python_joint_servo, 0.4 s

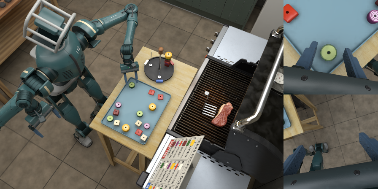R joints 155 82 -105 121 -66 114 -137, 303 -361 285, 29 -1 -96, 0 -100 1, 110. L joints 88 72 -91 135 -106 56 23, 401 173 56, 40 -40 -82, -71 -71 0, 54. Torso joints 412. Base. Camera 943 -515 1453, -27 40 -87, 83 56 0
right.servo_j([2.713, 1.426, -1.833, 2.112, -1.158, 1.998, -2.388])
right.gripper.move(0.110)
left.servo_j([1.532, 1.250, -1.593, 2.363, -1.846, 0.969, 0.403])
left.gripper.move(0.054)
torso.move(0.412)
base.move(0.000, 0.000, 0.000)

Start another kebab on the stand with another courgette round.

left.servo_j([1.488, 1.247, -1.614, 2.357, -1.906, 0.935, 0.413])
